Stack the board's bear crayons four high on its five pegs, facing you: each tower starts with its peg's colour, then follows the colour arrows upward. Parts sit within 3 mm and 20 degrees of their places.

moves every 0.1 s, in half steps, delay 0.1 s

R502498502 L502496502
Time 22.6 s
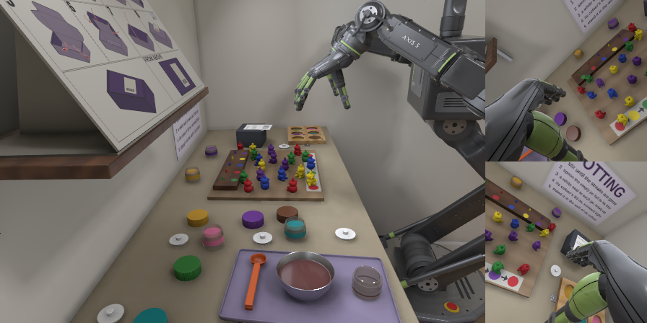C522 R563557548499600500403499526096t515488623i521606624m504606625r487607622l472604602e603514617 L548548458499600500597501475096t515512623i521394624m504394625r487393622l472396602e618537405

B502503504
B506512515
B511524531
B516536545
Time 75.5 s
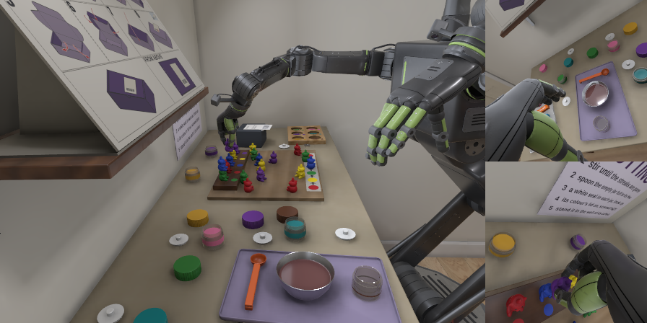C522 R480588512499600500440500580007t515532624i516564625m506545565r490541558l478542552e546529549 L562548370499600500599501517096t515512623i521394624m504394625r487393622l472396602e648537350

R500510500506502501500
R502510501
R503510504
R503508504
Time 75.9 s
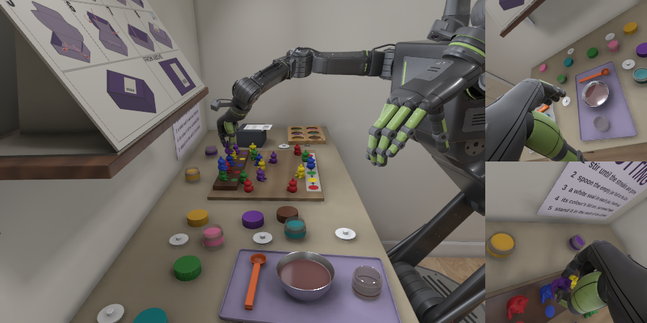C522 R480590512498600504441496580007t515532624i516564625m506545565r490541558l478542552e545530547 L562548370500600500599500517096t515512623i521394624m504394625r487393622l472396602e648537350

R503506504
R502506501t501505499i500495499r500501499
Rt500502500i500498500r500501500
Rt500499500i500501500r500499500
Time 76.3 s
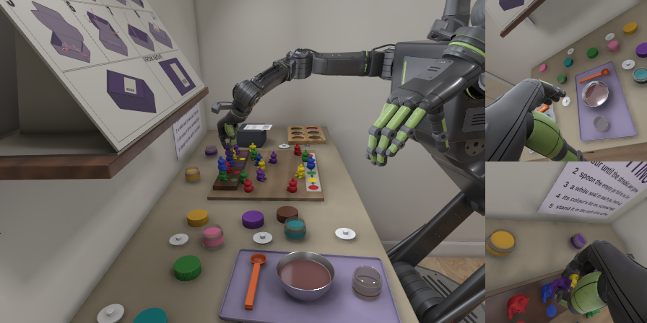C522 R480592512498600504441496580007t515532624i516564625m506545565r490542558l478542552e545531547 L562548370500600500599500517096t515512623i521394624m504394625r487393622l472396602e648537350

R501496503t500497500i501503500r500499500
R501494503t500495500i500505500
Rt500490500i500508500m500498503r500500502l500500502
R502496501t500492500i499504500m500499507r499501504l501498505
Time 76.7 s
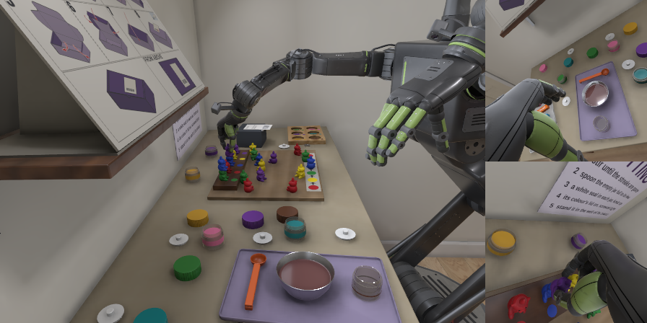C522 R480592512498600504441496580012t515529624i516567625m506545565r490541558l478542552e545531547 L562548370500600500599500517096t515512623i521394624m504394625r487393622l472396602e648537350

Ri499502500m500499507r500499506l500499504
Rm500501506r500500504
R503496504t500502500m500501504r500499505l500499504
R503492504t501507499i501496499m500500501r500500502l501499503
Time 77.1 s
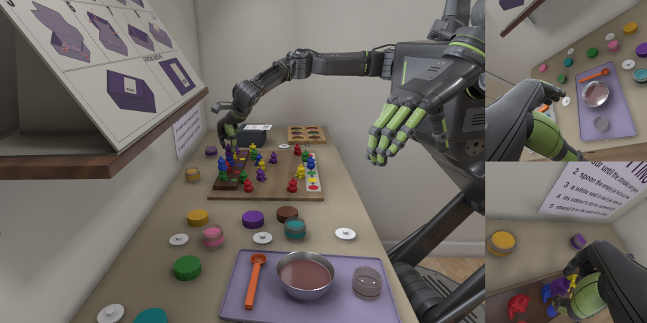C522 R480592512498600504441496580021t515522624i515572625m506543572r490541563l478540556e545531547 L562548370500600500599500517096t515512623i521394624m504394625r487393622l472396602e648537350

R502484501t500502500i500497500m500500501r500499502l501499503
R503464499t500503500i500496500l501500500
R505448496500502500500t499498501i499500501m500500501l500500501
R513448475498512499500t500499500
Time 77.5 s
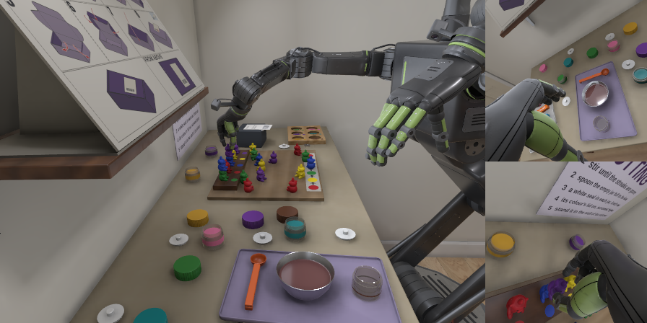C522 R480588512498600504441496580016t515525624i515570625m506543573r490540566l479539559e546529547 L562548370500600500599500517096t515512623i521394624m504394625r487393622l472396602e648537350

R524466451498522499500
R533502429497530501500e494506422
R539542414496536500500e498528406
R542560414496538500500e502544399
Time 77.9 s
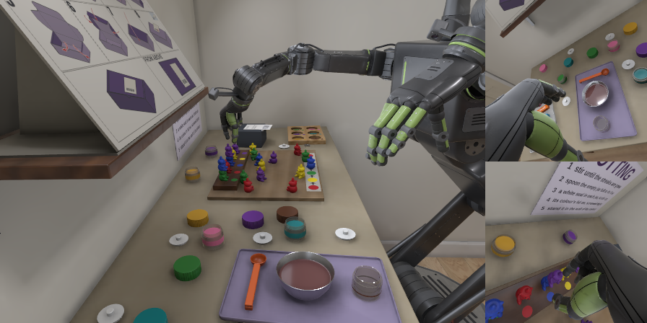C522 R484582502499600502453497588017t515524624i515570626m506543574r490540566l479539560e545527538 L562548370500600500599500517096t515512623i521394624m504394625r487393622l472396602e648537350

R536560424496534500500e509546407
R527542451497524501500
R515522476499512502500
R506506492500504500500
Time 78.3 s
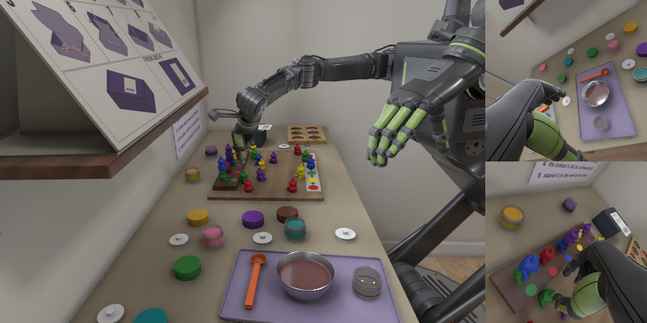C522 R492594486500600500475500597018t515524624i515570626m506543574r490540566l479539560e547536520 L562548370500600500599500517096t515512623i521394624m504394625r487393622l472396602e648537350

R503502499
hold
hold
R501512503
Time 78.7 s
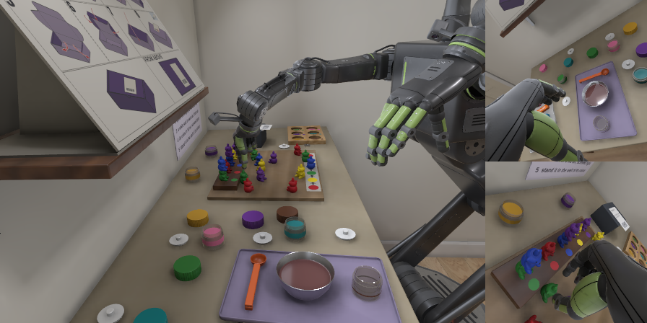C522 R492595485500600501477499597018t515524624i515570626m506543574r490540566l479539560e547537517 L562548370500600500599500517096t515512623i521394624m504394625r487393622l472396602e648537350

R501528503
R501538503
R501538503t500504500i501493499
R502528501
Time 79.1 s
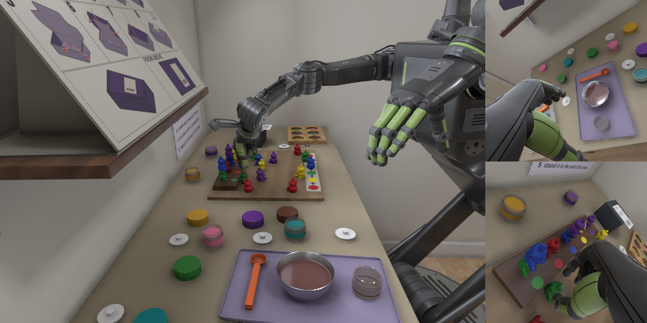C522 R492601485500600501477499597018t515524624i515570626m506543574r490540566l479539560e548540517 L562548370500600500599500517096t515512623i521394624m504394625r487393622l472396602e648537350

R504516502t500504500
R501506503t500504500i500496500
hold
Rt500499500i500501500
